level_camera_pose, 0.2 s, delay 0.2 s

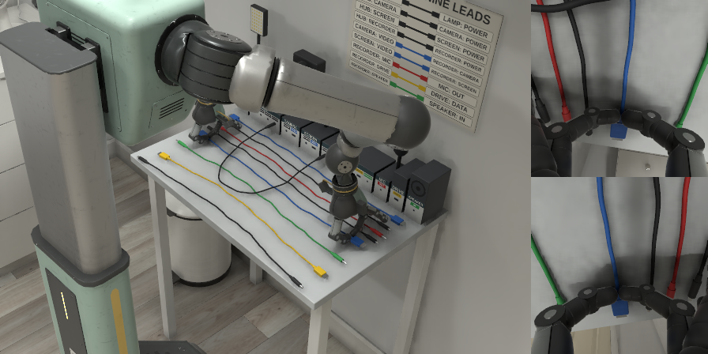R 235 1147 1256, 18 98 -5, 75 -10 66, 0, tips 0 -11 128, 23 99 132, 0 7 131, -23 98 133. L -141 1148 1675, -3 98 19, -74 10 -66, 0, tips 0 11 128, 23 -99 133, 0 -7 130, -23 -96 135. Base. Camera 1156, 1 61 79, 100 -2 0
R559787564518598495575490566000t500500500i500500500m500500500r500500500 L465787669497598519426510434000t500500500i500500500m500500500r500500500 B500500500

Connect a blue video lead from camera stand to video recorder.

R559779564518598495575490566000t500506497i500489508m500492495r500490506 L465780669497598519426510433000t500495498i500511507m500509495r500505503
